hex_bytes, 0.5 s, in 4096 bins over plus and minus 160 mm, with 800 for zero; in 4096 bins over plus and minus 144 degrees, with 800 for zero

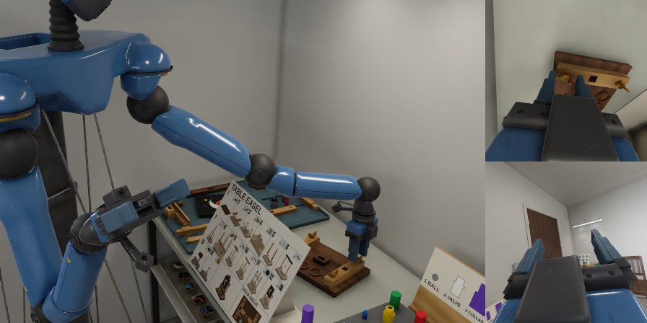R -119 363 681, 62 -59 -51, -64 0 -77, 94. L 384 871 1320, 0 100 0, -74 0 -67, 40. Base. Camera 943, 1 40 92, 100 -3 0

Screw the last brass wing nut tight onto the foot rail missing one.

8008008008008008000008047FD8008038004A893E800800800
